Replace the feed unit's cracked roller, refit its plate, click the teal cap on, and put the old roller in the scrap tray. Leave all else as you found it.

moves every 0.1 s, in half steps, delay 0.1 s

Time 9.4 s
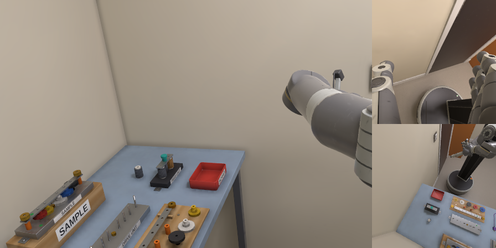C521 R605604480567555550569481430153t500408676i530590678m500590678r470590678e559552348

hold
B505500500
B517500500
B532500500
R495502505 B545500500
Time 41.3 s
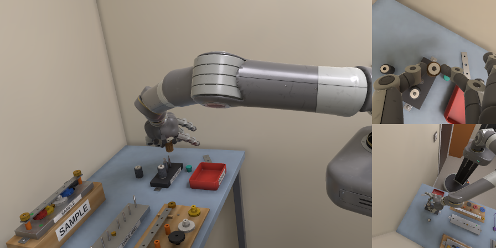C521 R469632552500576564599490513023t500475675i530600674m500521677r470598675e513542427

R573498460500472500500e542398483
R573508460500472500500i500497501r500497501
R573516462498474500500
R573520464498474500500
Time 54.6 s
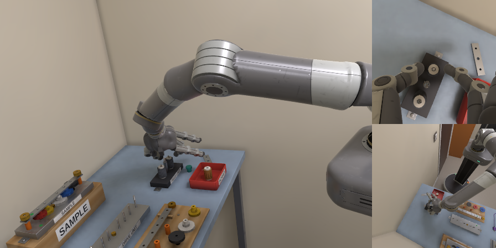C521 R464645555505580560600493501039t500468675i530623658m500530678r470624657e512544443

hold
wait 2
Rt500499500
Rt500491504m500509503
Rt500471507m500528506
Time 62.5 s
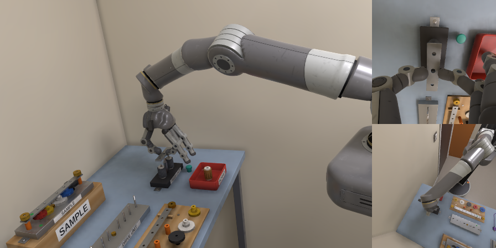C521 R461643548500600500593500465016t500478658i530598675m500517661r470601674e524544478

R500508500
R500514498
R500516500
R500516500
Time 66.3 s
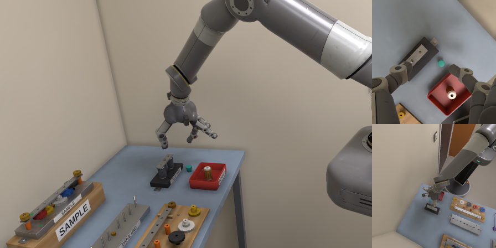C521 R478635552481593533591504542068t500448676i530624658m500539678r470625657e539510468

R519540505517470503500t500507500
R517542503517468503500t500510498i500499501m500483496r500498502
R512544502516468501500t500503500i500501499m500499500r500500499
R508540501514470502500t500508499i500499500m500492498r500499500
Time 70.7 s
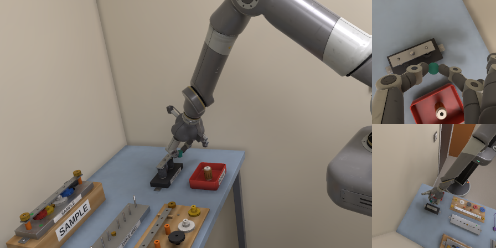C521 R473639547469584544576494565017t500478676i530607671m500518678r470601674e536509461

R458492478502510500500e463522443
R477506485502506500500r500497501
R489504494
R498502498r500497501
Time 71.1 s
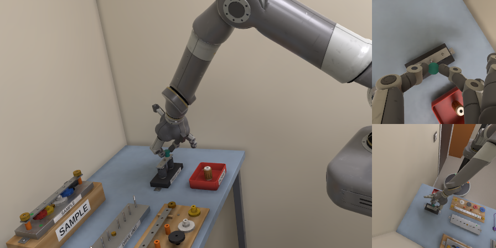C521 R465638543472584547580493559017t500478676i530606671m500518678r470597675e530513453

hold
hold
hold
R493502509
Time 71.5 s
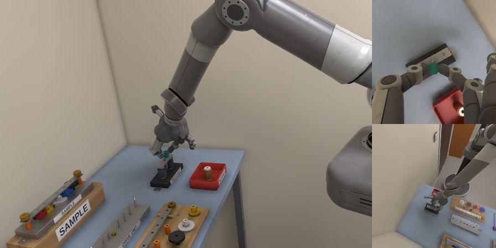C521 R465638543472584547580493560017t500478676i530606671m500518678r470595676e530513453

R487506520
R485510523
R489512518
R493510509
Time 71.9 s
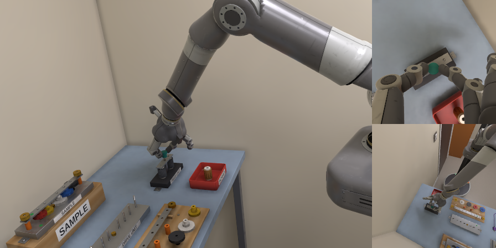C521 R462639547472584547580493560017t500478676i530606671m500518678r470595676e528516455

R497510505
R500512500
R502512500
R500508500
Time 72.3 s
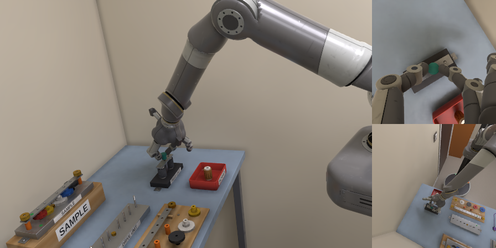C521 R461642547472584547580493560017t500478676i530606671m500518678r470595676e527518457

hold
hold
hold
R500502500t500529486i500501499m500458476r500502499
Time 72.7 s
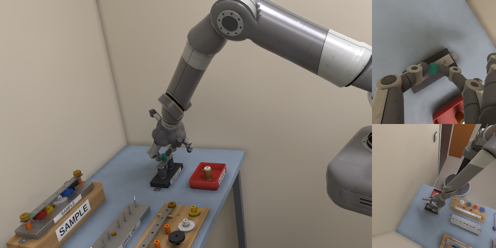C521 R461642547472584547580493560017t500478676i530606671m500518678r470595676e527519457

R500504500t500538479m500447463r500501499
R500508500t500538478i500499500m500446462
R500510500i500496502r500499501
R502518500i500495503
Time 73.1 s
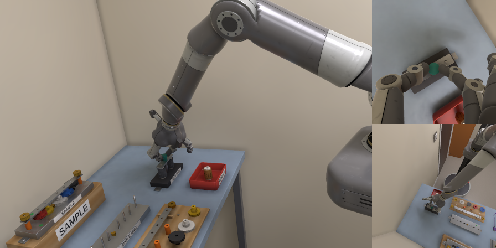C521 R461643547472583548580493560015t500480675i530605672m500518677r470596675e527519457

R502526500i500494503m500445461
R502536500
R502544500
Rt500536480i500497501r500499500
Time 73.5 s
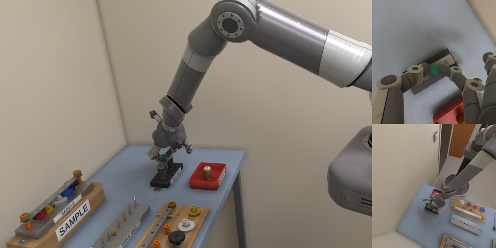C521 R461644547471583548580493560015t500480674i530599675m500519677r470595676e526520457

R502542502495502497500
Ri500496501
hold
R504538501
R504528501
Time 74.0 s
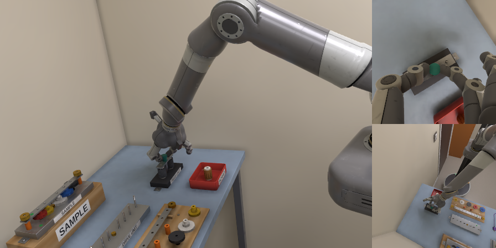C521 R461644547471583548580493559015t500481674i530594676m500519677r470594676e526520457

R502514502
R502504502
R502494502
R502492502
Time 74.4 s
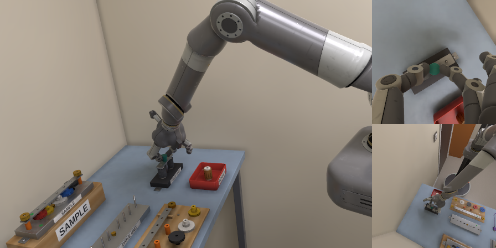C521 R461643547472584547580493559015t500480674i530594676m500518677r470594676e527519457

hold
hold
Rt500520492m500468485
Rt500501500m500499500
Rt500499500m500501500
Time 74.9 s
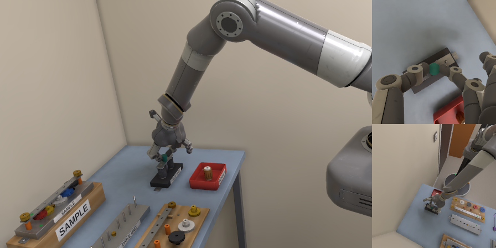C521 R461643547473584547580493559016t500479675i530594676m500519678r470594676e527519457

Rt500498499m500502499
Rt500497499m500503499
Rt500492500i500509496m500509500r500509496
Rt500489500i500516492m500509500r500517491
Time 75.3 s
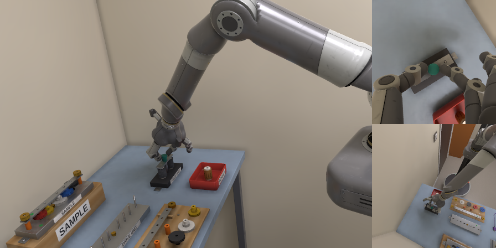C521 R461642548472584547580493559023t500475675i530594676m500522677r470595676e527519457

Rt500493501i500521488r500517490
Ri500519488m500503500r500516489
Ri500514490r500515489
R500492500i500508493
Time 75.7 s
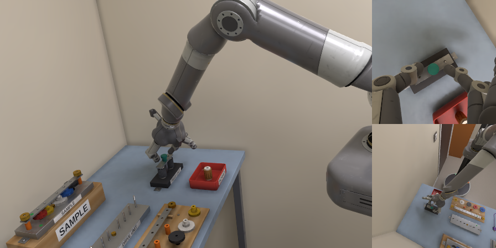C521 R461642548472584547580493559039t500467675i530618663m500530678r470615664e527519457

R500476500i500504496r500506495
R504460497i500503497
R507448495r500502498
R518444487
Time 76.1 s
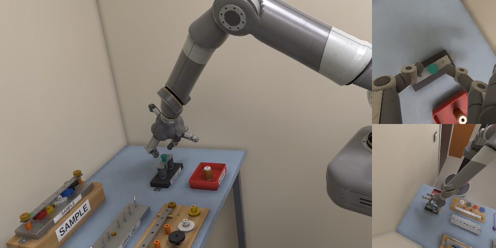C521 R462636547472584547580493559040t500467676i530621661m500530678r470623658e528516456

R532444475
R545446465i500504496
R549450462i500504496
R543462467
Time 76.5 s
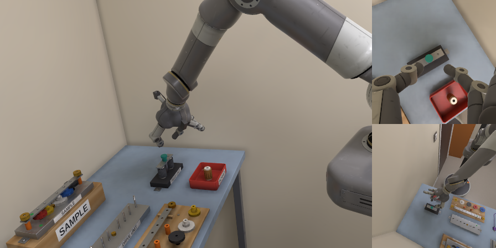C521 R471623540472584547580493559040t500467676i530622659m500530678r470625657e538502448

R531474477i500503497
R516486487
R505496495
hold
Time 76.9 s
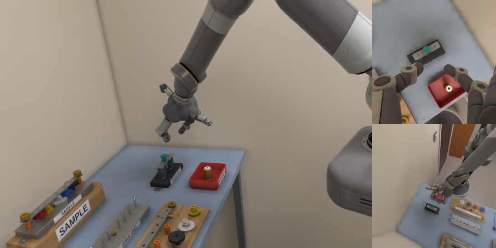C521 R475619536472584547580493559040t500467676i530621660m500530678r470625657e542498444

hold
Ri500503497
hold
hold
Ri500503497
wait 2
Ri500503497
hold
Ri500503497
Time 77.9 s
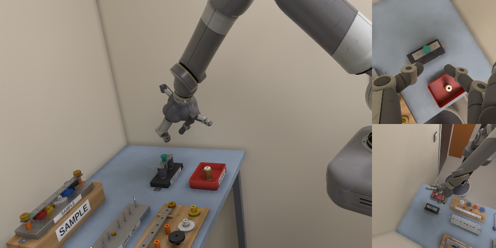C521 R475619537472584547580493559040t500467676i530618663m500530678r470625657e542498444

Ri500507494
hold
Ri500508493
Ri500503497
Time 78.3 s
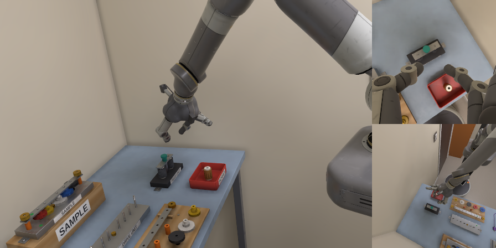C521 R475619537472584547580493559040t500467676i530622660m500530678r470625657e542498444

done
